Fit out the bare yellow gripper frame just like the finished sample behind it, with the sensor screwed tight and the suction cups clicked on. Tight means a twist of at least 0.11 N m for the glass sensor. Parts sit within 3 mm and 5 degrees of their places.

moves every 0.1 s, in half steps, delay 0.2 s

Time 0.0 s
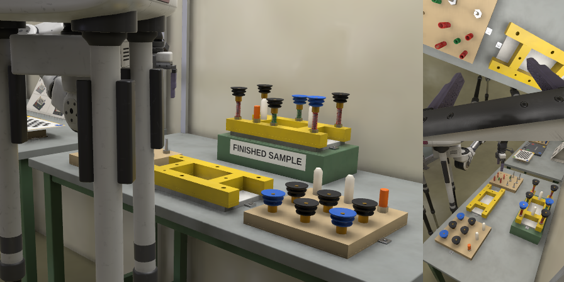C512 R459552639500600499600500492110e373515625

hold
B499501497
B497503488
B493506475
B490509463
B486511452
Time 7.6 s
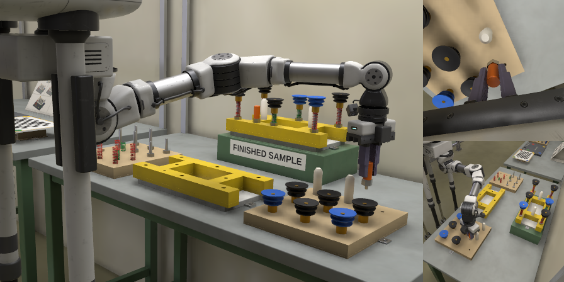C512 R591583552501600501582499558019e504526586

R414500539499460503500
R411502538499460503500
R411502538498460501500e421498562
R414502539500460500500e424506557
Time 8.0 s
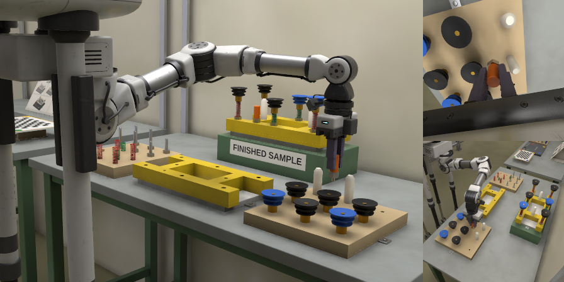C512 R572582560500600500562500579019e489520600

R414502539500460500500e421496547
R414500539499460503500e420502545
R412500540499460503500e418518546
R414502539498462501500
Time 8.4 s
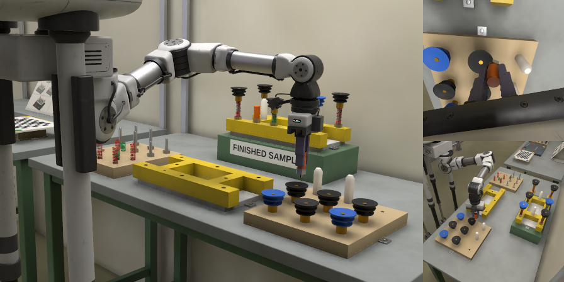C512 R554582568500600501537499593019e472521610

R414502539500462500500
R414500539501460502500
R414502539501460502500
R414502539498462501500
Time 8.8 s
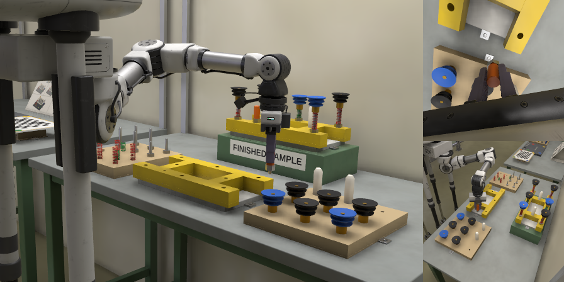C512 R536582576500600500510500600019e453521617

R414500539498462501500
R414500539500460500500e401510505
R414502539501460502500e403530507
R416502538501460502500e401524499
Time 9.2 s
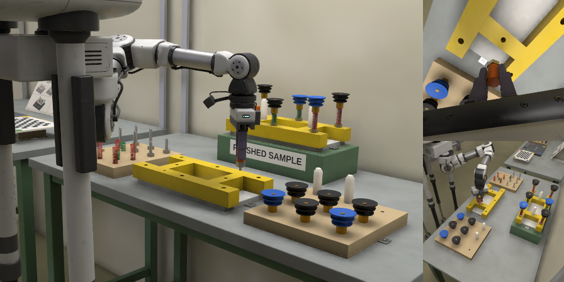C512 R520583582500600499485501599019e437519618

R414500539501462502500e401510486
R414500539500462500500e395502476
R414502539500462500500
R414504539498460501500
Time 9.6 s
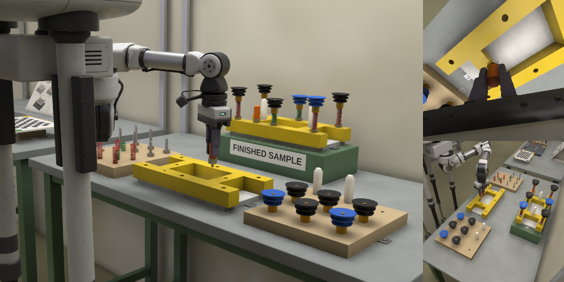C512 R501583590500600500457500590019e416523617

R416508538499460503500
R420512537501464502500
R427516533501468502500
R447520524500476500500
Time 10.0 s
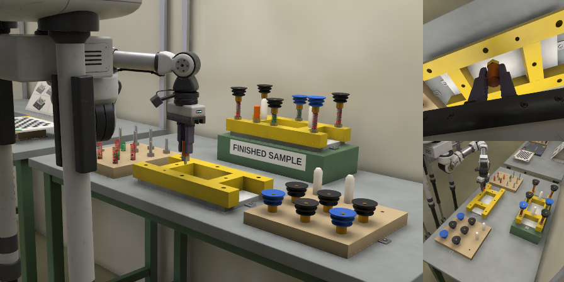C512 R481584599500600499431500572019e389525607

R467520515500484500500
R485514507
hold
hold
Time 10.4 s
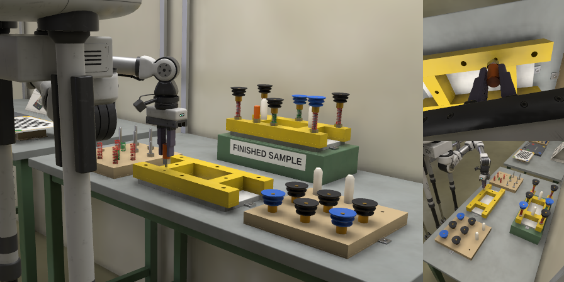C512 R472588603500600499421500561019e382526602

hold
R500502500
R497506499
R497510499
R500514500
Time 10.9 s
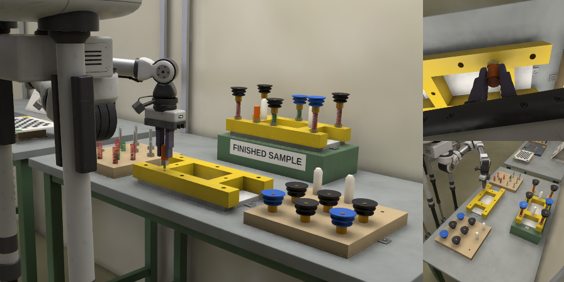C512 R471589603500600500420500560019e381527601

R500514500
R500512500
R500508500
hold
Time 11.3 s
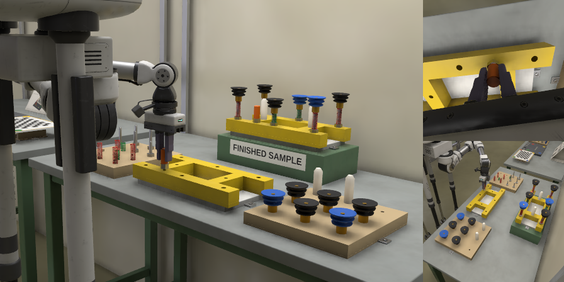C512 R471592603500600499420500561019e381528602

hold
R500504500500542500500
R500504500500584500500
R500504500500602500500
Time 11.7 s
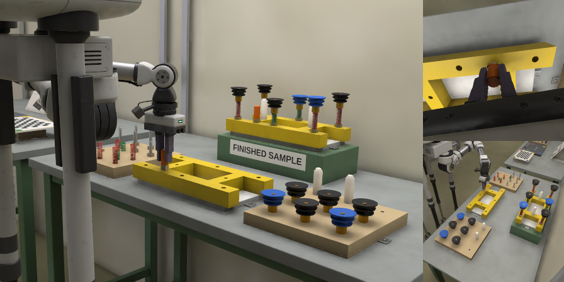C512 R471592603500600499420500561019e381528602

R500504500502604499500
R500504500502606499500
R500504500500606500500e501538508
R500504500500606500500
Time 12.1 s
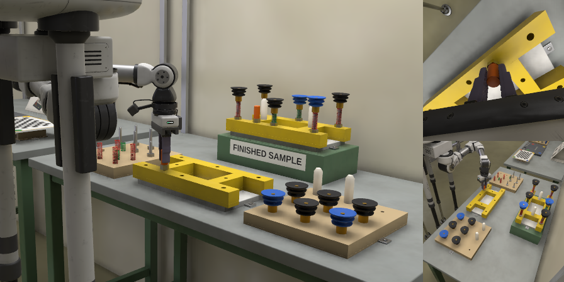C512 R471592603500600500483500599019e381535603

R500504500502606499500
R500504500502606499500
R500504500502604499500
R500504500503604501500
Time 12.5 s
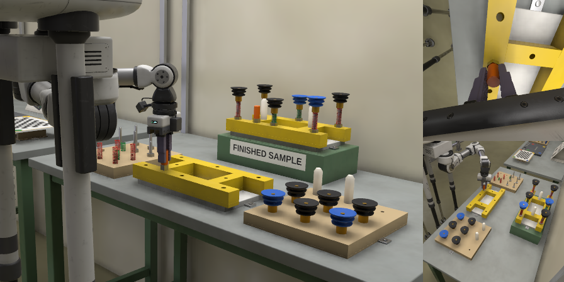C512 R471592603500600499555500584019e381542605

R500504500503606501500
R500504500502606499500
R499504498500606500500e495492497
R499504498502606499500
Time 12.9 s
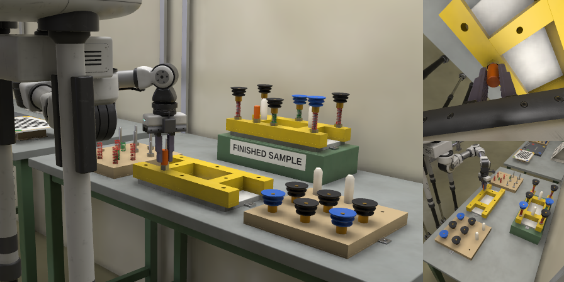C512 R471592603500600500594500533019e382545606

R499504498502606499500
R499504498500606500500
R499504498500604500500e497488497
R497504499502604499500
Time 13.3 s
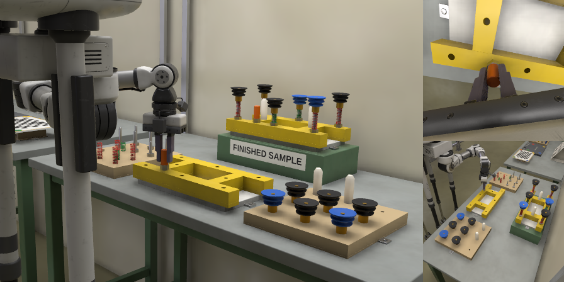C512 R471592603500600500587500451019e382547606

R497504499502598499511
R497504499500564500500
R497504499500526500500
hold
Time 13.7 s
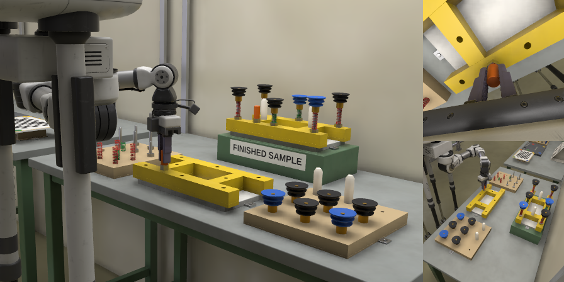C512 R471592603500600500541500409019e382546606

R500502500
hold
R500500500500494500500
R500500500500456500500
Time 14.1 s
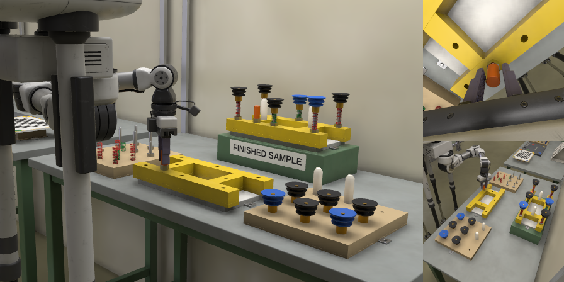C512 R471592603500600500530500405030e381547606

R500500500500414500500
R500500500500392500500
R500500500500390500500e498464494
R500500500500390500500
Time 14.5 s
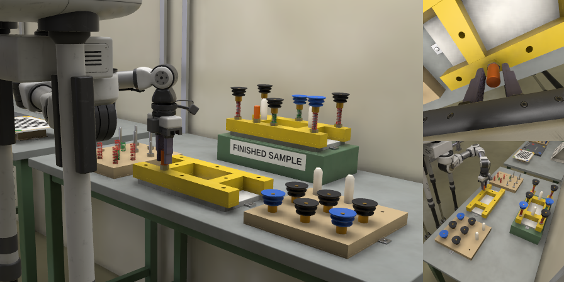C512 R471592603500600500565500424030e381545605

R500500500499388498500
R500500500499388498500
R500500500498388501500
R500500500498388501500
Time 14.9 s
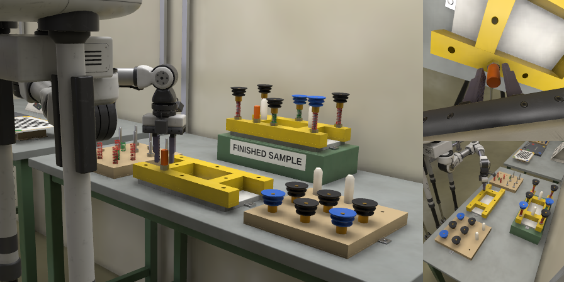C512 R471592603500600500600500495030e381538604

R500500500499388498500
R500498500501388497500
R500500500500390500500
R500500500500390500500
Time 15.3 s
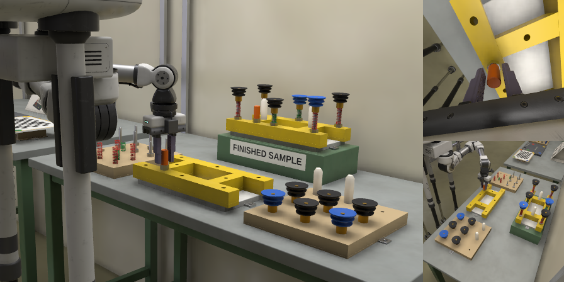C512 R471592603500600500573500569030e381531603

R500500500499388498500
R500500500499388498500
R500500500500388500500e499490498
R500500500500388500500
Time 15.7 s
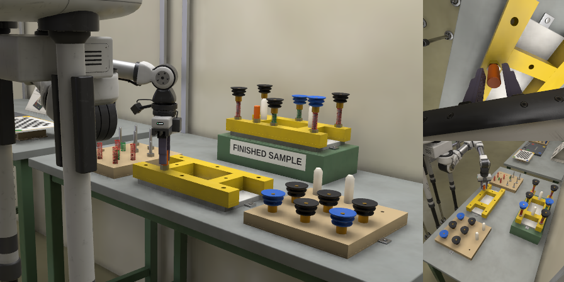C512 R471592603500600500501500600030e381523600

R502500499499390498500e501506502
R500500500500390500500e499510504
R500500500500388500500
R501500502500388500500e499506503
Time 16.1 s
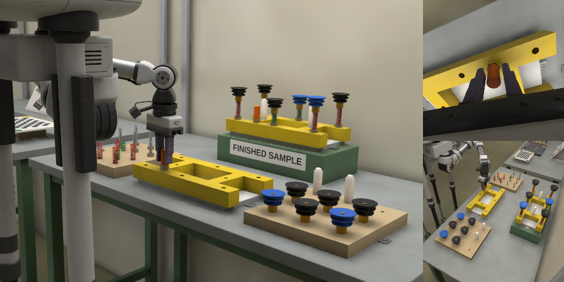C512 R471592603500600500429500570030e382521600

R500500500499388498500
R500500500499388498500e499494496
R498500501500388500500e500502500
R500500500500388500500
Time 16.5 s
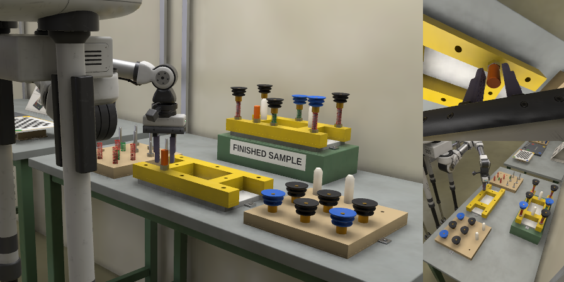C512 R471592603500600500400500497030e382522600

R500500500500396500500e503482495
R500500500500434500500
R501500497500474500500
R500500500
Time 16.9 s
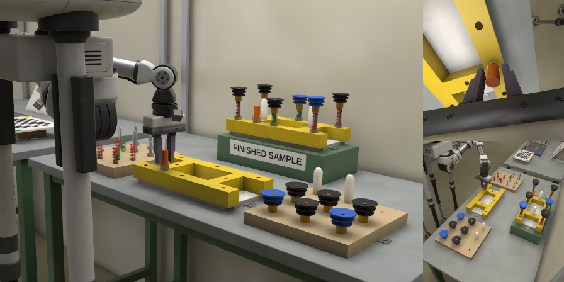C512 R471592603500600500429500429030e382519599

R500500500500500500470
hold
hold
hold
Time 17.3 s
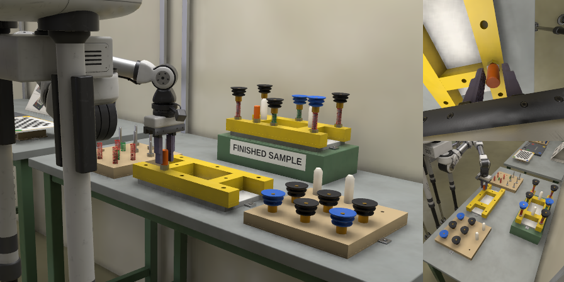C512 R471592603500600500433500426030e382519599

hold
hold
R500500500500508500500
R500500500500546500500
R500500500500586500500
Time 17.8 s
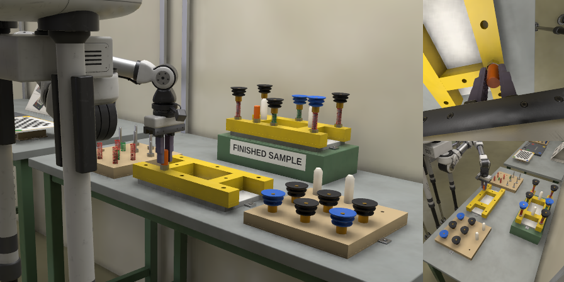C512 R471592603500600500433500426019e382519599

R500500500500606500500
R500500500500610500500
R500500500500612500500e496542512
R500500500500612500500
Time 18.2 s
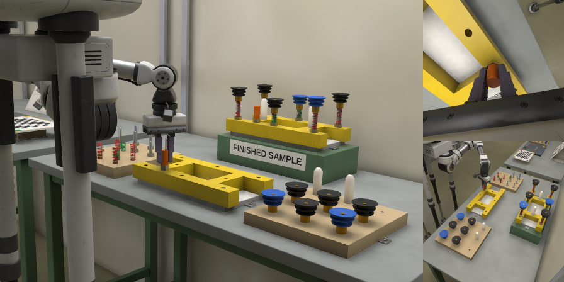C512 R471592603500600500405500468019e381524601

R500500500500612500500
R500500500500612500500
R500500500500612500500
R500500500500612500500e501538508
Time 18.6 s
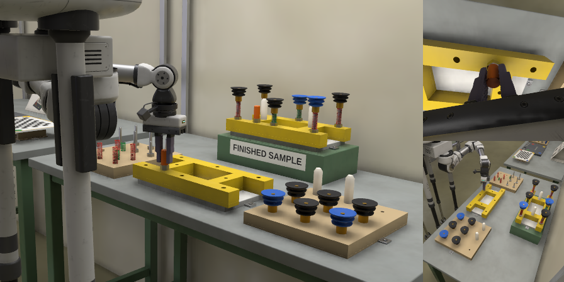C512 R471592603500600500416500555019e381533603

R500500500500610500500
R500500500502610499500
R500500500502612499500
R500500500500612500500
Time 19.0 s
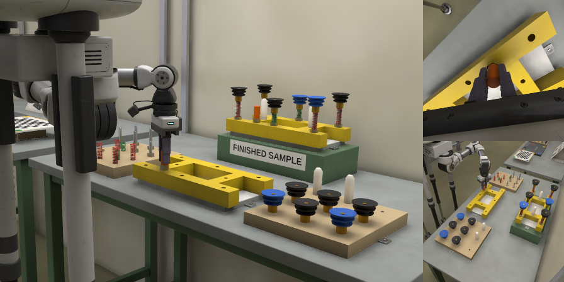C512 R471592603500600499472501596019e381539604

R498500501502612499500
R498500501502612499500e503530503
R500500500503612501500
R500498500502612499500e499490498
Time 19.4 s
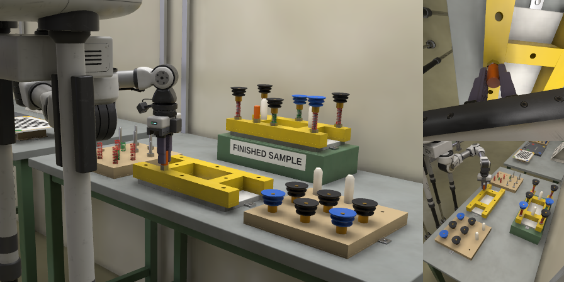C512 R471592603500600499550501587019e381544605

R500498500502612499500
R498498501502612499500
R498498501502612499500e500512500
R500498500502612499500e497484497
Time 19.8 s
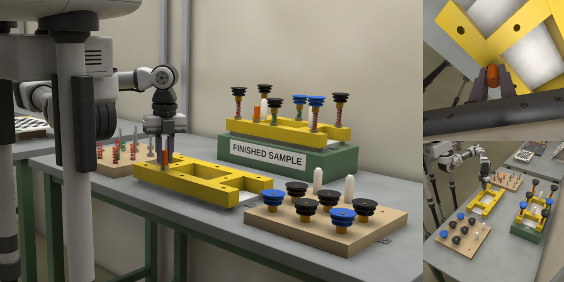C512 R471592603500600499597500524019e382545606

R500498500502610499500
R500498500502610499500
R498498501502612499500
R498498501502606499500
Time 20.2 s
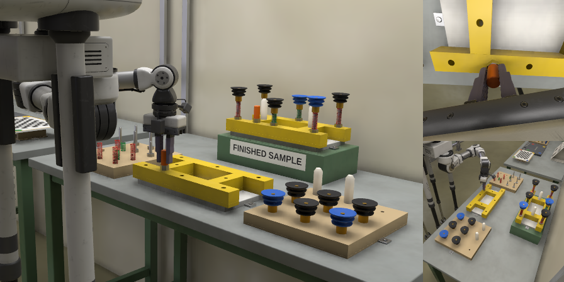C512 R471592603500600499585500447019e382545606

R500498500502568499500
hold
hold
hold
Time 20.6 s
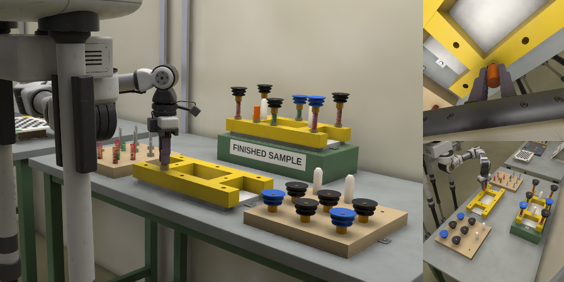C512 R471593603500600499530500405019e382550606

R498498501500500500511
hold
hold
hold
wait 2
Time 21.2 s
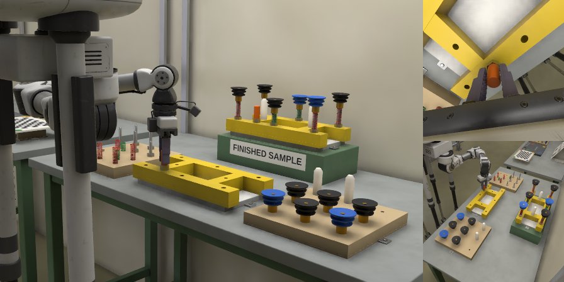C512 R471592603500600499530500405029e382550606

R502500499500476500500
R502500499500434500500
R499500498500402500500
R497500499500392500500
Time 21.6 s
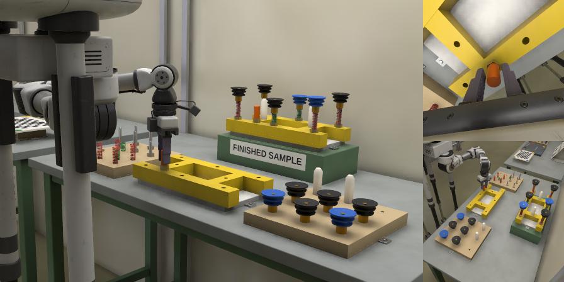C512 R471592603500600500549500413030e382548606

R500500500500390500500
R500500500500390500500
R500500500499390498500
R500500500499390498500
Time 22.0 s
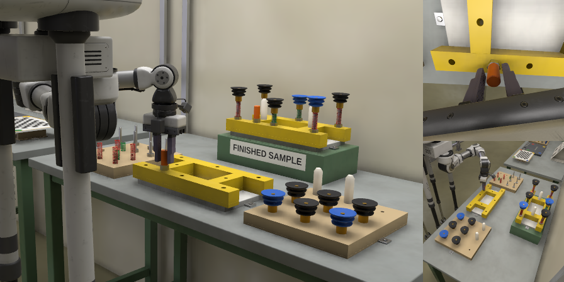C512 R471592603499600500593501464030e382544605

R500500500500388500500
R500500500500388500500
R500500500499390498500
R500500500499390498500
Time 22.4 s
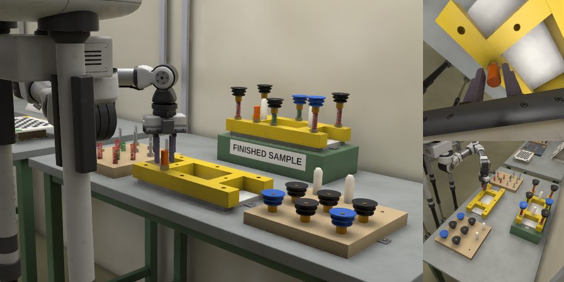C512 R471592603499600500591501542030e381538604

R500500500500390500500
R500500500500390500500
R500500500499390498500
R500500500499390498500
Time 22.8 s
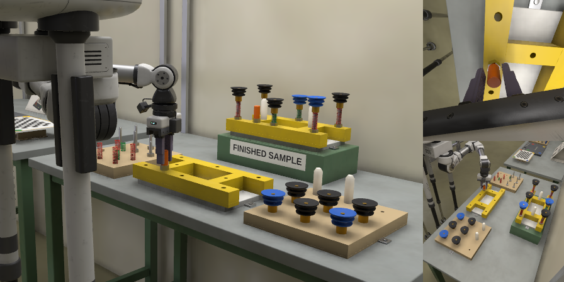C512 R471592603499600500533500594030e381531603

R500498500500390500500
R500498500500390500500
R500500500500390500500e501486496
R500500500499390498500e499500498
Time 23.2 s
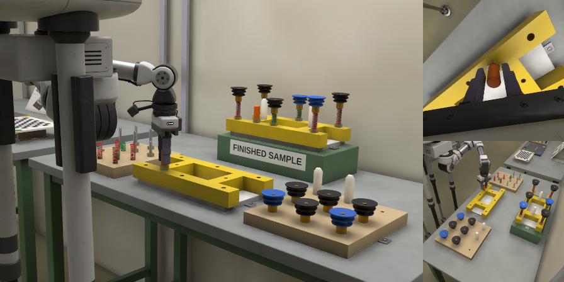C512 R471592603499600500456500590030e381524601

R500500500499390498500
R500500500500390500500e501502502
R500500500500390500500
R503500501499390498500e503502501
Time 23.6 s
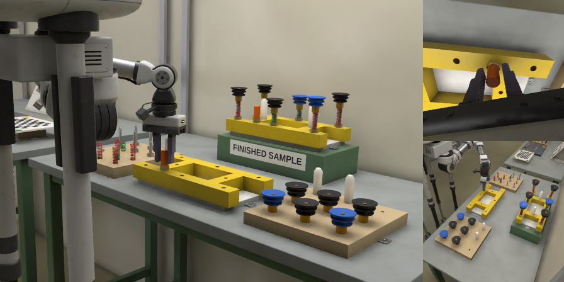C512 R471592603500600500402500522030e382521600

R500500500500390500500e499506503
R499500498500390500500
R500500500500412500500
R500500500500454500500
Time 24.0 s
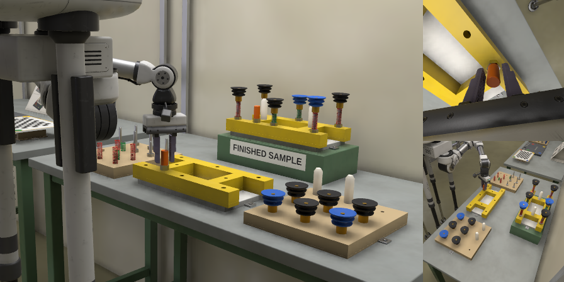C512 R471592603500600500416500445030e382520600

hold
hold
R500500500500502500470
hold
